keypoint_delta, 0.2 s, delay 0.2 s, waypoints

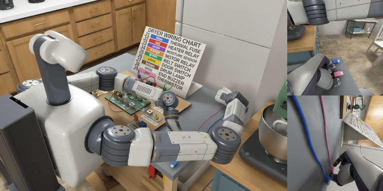R 419 774 1051, 56 61 56, -71 0 70, 10, tips 15 29 124, 15 65 125, 7 44 74, -10 40 66, -21 39 60. L 79 774 706, -45 77 -46, -71 0 70, 11, tips 15 -29 124, 15 -65 126, 6 -44 75, -10 -40 66, -21 -39 60. Base. Camera 789, -1 57 82, 100 2 0

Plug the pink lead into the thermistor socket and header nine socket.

R499502501495500505509500491t500508500i500493500m500500500l500500500 L500500500508500492492500508t500492500i501510500m500500500r500500500l500500500 B500501500
